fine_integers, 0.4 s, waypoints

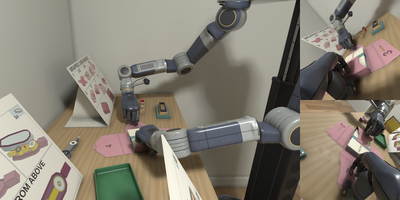R 469 -305 3, 0 0 -100, 4 100 0, 18, tips 17 26 106, 16 74 111, 6 44 74, -10 41 66, -21 39 59. L 482 -80 15, 4 -45 -89, -8 89 -45, 5, tips 17 -32 105, 19 -61 103, 7 -44 66, -10 -40 60, -22 -40 54. Base. Camera 702 508 430, -33 -88 -35, -94 35 2
46923,-30516,306,-589,-31399,-51,1784,1695,2579,10645,1594,7368,11082,586,4358,7429,-965,4057,6598,-2108,3872,5934,48150,-8047,1519,-1443,30304,-7271,518,1739,-3232,10506,1859,-6100,10346,661,-4399,6638,-982,-3981,6024,-2187,-3965,5439,0,0,0

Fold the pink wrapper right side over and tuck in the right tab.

46903,-33229,339,-761,-31378,-1775,1561,1692,2583,10645,1686,6864,10801,583,4367,7429,-969,4066,6594,-2082,3872,5917,48173,-8108,1168,-1463,30319,-7200,440,1757,-3296,10515,1824,-6074,10517,658,-4396,6675,-988,-4039,5998,-2166,-3963,5447,6,3,0
